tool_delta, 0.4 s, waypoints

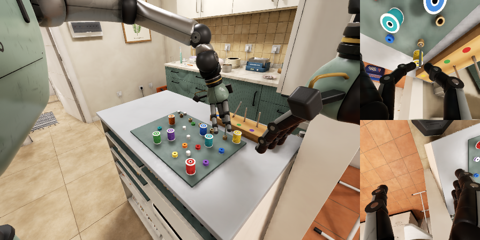R 183 177 160, 0 100 0, -44 0 90, 126, tips 0 -75 145, 23 74 147, 0 74 147, -23 74 147. L 166 316 553, 33 94 -12, 33 0 94, 14, tips 0 17 145, 23 -102 129, 0 -15 147, -23 -103 129. Base. Camera 422, -3 49 87, 100 5 0

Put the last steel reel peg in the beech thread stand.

R500500500 L502500506500500500486t500492500i500500500m500508500r500500500 B500500500
